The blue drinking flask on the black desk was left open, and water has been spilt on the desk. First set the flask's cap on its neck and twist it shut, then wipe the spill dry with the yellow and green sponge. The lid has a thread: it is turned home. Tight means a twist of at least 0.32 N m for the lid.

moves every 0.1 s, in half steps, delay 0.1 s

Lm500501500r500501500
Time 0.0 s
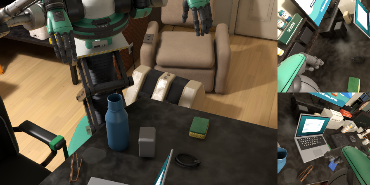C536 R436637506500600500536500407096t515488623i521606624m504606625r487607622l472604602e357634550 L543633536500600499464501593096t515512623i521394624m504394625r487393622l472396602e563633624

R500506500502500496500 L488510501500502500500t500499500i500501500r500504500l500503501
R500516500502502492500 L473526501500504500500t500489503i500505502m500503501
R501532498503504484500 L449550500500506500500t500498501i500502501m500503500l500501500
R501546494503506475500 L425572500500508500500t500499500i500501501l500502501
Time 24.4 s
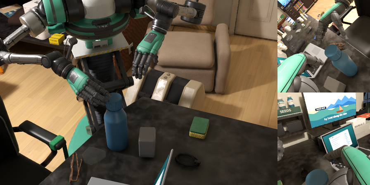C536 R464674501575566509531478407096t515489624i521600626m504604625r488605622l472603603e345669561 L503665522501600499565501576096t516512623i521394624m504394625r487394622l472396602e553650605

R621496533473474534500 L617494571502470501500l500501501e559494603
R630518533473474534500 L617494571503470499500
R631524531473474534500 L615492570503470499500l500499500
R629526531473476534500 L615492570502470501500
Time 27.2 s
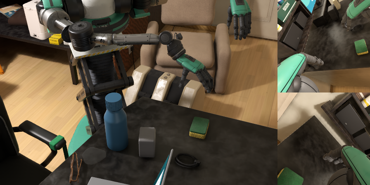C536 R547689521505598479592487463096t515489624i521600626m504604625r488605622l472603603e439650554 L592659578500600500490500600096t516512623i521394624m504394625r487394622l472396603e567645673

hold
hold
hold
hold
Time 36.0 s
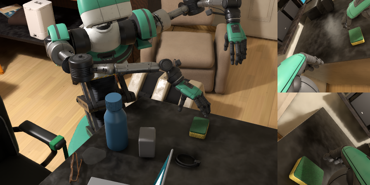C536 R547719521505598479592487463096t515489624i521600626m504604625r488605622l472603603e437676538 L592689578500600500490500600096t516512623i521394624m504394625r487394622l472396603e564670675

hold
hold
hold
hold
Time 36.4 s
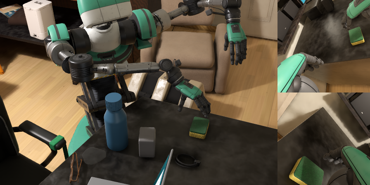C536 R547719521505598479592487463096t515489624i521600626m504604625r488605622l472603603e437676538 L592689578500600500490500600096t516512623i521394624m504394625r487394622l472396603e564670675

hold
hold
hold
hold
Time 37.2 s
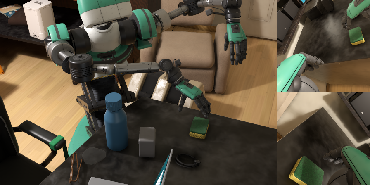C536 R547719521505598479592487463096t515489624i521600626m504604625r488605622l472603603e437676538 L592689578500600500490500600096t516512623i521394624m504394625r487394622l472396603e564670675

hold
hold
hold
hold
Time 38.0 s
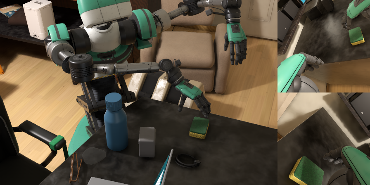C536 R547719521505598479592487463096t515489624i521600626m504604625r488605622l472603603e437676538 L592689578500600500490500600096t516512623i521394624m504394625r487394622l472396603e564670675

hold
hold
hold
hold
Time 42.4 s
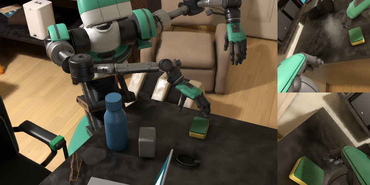C536 R547719521505598479592487463096t515489624i521600626m504604625r488605622l472603603e437676538 L592689578500600500490500600096t516512623i521394624m504394625r487394622l472396603e564670675

hold
hold
hold
hold
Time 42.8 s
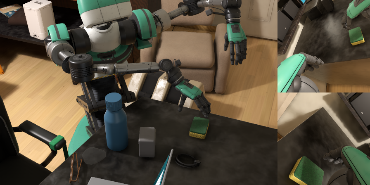C536 R547719521505598479592487463096t515489624i521600626m504604625r488605622l472603603e437676538 L592689578500600500490500600096t516512623i521394624m504394625r487394622l472396603e564670675

hold
hold
hold
hold
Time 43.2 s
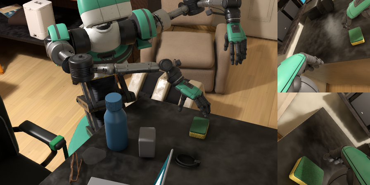C536 R547719521505598479592487463096t515489624i521600626m504604625r488605622l472603603e437676538 L592689578500600500490500600096t516512623i521394624m504394625r487394622l472396603e564670675

hold
hold
hold
hold
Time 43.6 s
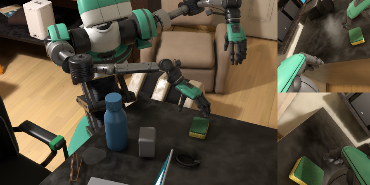C536 R547719521505598479592487463096t515489624i521600626m504604625r488605622l472603603e437676538 L592689578500600500490500600096t516512623i521394624m504394625r487394622l472396603e564670675

hold
hold
hold
hold
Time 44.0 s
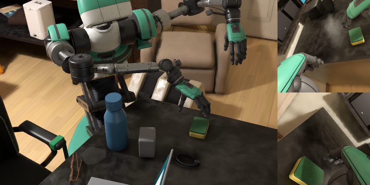C536 R547719521505598479592487463096t515489624i521600626m504604625r488605622l472603603e437676538 L592689578500600500490500600096t516512623i521394624m504394625r487394622l472396603e564670675

hold
hold
hold
hold
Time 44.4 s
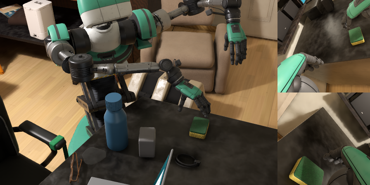C536 R547719521505598479592487463096t515489624i521600626m504604625r488605622l472603603e437676538 L592689578500600500490500600096t516512623i521394624m504394625r487394622l472396603e564670675

hold
hold
hold
hold
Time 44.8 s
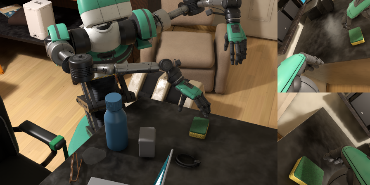C536 R547719521505598479592487463096t515489624i521600626m504604625r488605622l472603603e437676538 L592689578500600500490500600096t516512623i521394624m504394625r487394622l472396603e564670675

hold
hold
hold
hold
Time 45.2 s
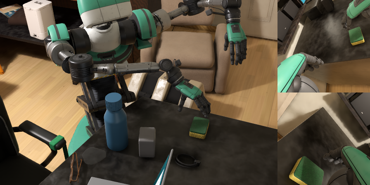C536 R547719521505598479592487463096t515489624i521600626m504604625r488605622l472603603e437676538 L592689578500600500490500600096t516512623i521394624m504394625r487394622l472396603e564670675

hold
hold
hold
hold
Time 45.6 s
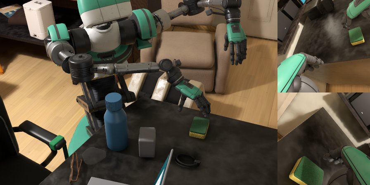C536 R547719521505598479592487463096t515489624i521600626m504604625r488605622l472603603e437676538 L592689578500600500490500600096t516512623i521394624m504394625r487394622l472396603e564670675

hold
hold
hold
hold
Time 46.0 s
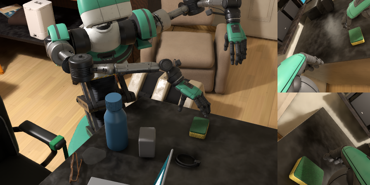C536 R547719521505598479592487463096t515489624i521600626m504604625r488605622l472603603e437676538 L592689578500600500490500600096t516512623i521394624m504394625r487394622l472396603e564670675

hold
hold
hold
hold
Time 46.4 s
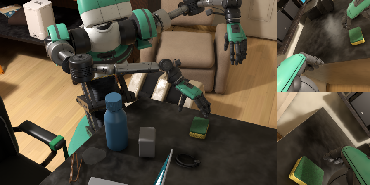C536 R547719521505598479592487463096t515489624i521600626m504604625r488605622l472603603e437676538 L592689578500600500490500600096t516512623i521394624m504394625r487394622l472396603e564670675

hold
hold
hold
hold
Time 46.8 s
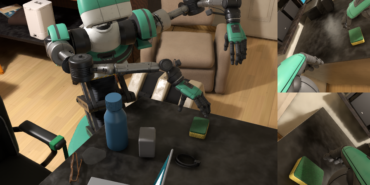C536 R547719521505598479592487463096t515489624i521600626m504604625r488605622l472603603e437676538 L592689578500600500490500600096t516512623i521394624m504394625r487394622l472396603e564670675

hold
hold
hold
hold
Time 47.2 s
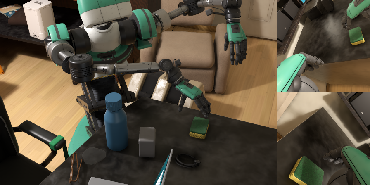C536 R547719521505598479592487463096t515489624i521600626m504604625r488605622l472603603e437676538 L592689578500600500490500600096t516512623i521394624m504394625r487394622l472396603e564670675

hold
hold
hold
hold
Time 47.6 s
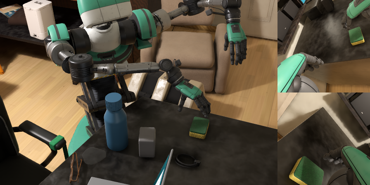C536 R547719521505598479592487463096t515489624i521600626m504604625r488605622l472603603e437676538 L592689578500600500490500600096t516512623i521394624m504394625r487394622l472396603e564670675

hold
hold
hold
hold
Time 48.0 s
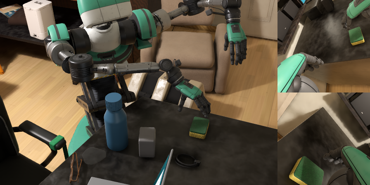C536 R547719521505598479592487463096t515489624i521600626m504604625r488605622l472603603e437676538 L592689578500600500490500600096t516512623i521394624m504394625r487394622l472396603e564670675

hold
R512518493512496494500t500504501i500500499m500495500r500495500l500496502
R526538483523494489500i500500499e512550503
R530562479528494489500t500505501i500501499m500495500r500495500e518566509
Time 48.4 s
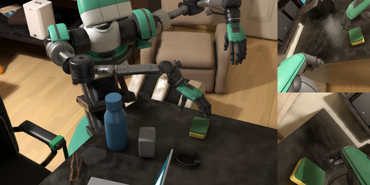C536 R549721520508598484592487464093t515492624i521597627m504601625r488602622l472600604e437677538 L592688578500600500490500600096t516512623i521394624m504394625r487394622l472396603e564670675

R526576483525494490500t500505500m500496500r500496500e520564514
R516568490514496493500
R506546496504498495500i500504498
R501524503t500506501i500504499m500498500l500503498
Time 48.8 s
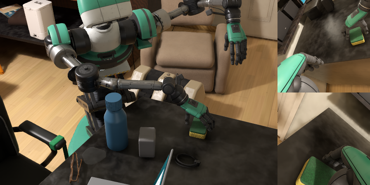C536 R554735517514599499593487465084t515497625i521595627m504597625r488597622l472599605e441690541 L593689578500600500490500600096t516512623i521394624m504394625r487394622l472396603e564669675

Rt500499500i500507498m500499500l500502499
Rt500499500i500504498m500501500
Ri500502499m500501500
hold
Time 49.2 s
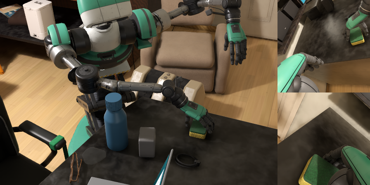C536 R554737518514599499593487465084t515498625i521597627m504596625r488597622l472601604e441691541 L592689578500600500490500600096t516512623i521394624m504394625r487394622l472396603e564669675

Rt500505500i500498499m500494500r500494500l500496502
Rt500510500i501497498m500489500r500488500l500494503
Rt500510500i501507498m500488500r500488500l500494503
Rt500508500i500511497m500495500r500495500l501493503
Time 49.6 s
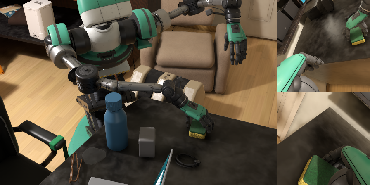C536 R554737518514599499593486465070t515505625i521592627m504588625r488588622l472597606e441691541 L592689578500600500490500600096t516512623i521394624m504394625r487394622l472396603e564669675

Rt500502500m500496500r500496500l501491502
Rt500502500i500504499l500492502
Rt499502500
Rl500498500
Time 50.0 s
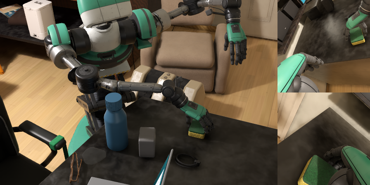C536 R554737518514599499593486465071t516508625i521603625m504584626r488584622l473586609e441691541 L592689578500600500490500600096t516512623i521394624m504394625r487394622l472396603e564669675

hold
hold
hold
hold
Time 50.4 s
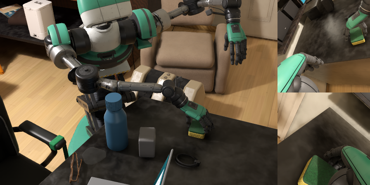C536 R554737518514599499593486465071t515508625i521604625m504583626r488584622l473585609e441691541 L592689578500600500490500600096t516512623i521394624m504394625r487394622l472396603e564669675

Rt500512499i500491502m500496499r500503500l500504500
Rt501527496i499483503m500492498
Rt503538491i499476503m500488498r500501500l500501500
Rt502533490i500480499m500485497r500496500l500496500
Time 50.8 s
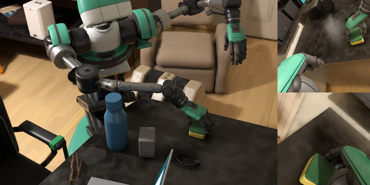C536 R554737518514599499593486465049t516522624i521591627m504582625r488587622l473589609e441691541 L592689578500600500490500600096t516512623i521394624m504394625r487394622l472396603e564669675

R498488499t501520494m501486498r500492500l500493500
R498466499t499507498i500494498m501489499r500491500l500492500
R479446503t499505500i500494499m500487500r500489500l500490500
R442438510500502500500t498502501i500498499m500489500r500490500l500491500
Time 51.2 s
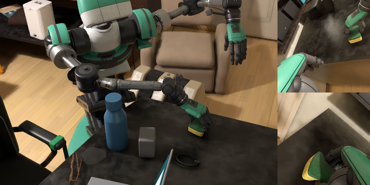C536 R554733518514599499593486465029t518533622i520580626m504573625r488579622l473580609e441690541 L593689578500600500490500600096t516512623i521394624m504394625r487394622l472396603e564669675

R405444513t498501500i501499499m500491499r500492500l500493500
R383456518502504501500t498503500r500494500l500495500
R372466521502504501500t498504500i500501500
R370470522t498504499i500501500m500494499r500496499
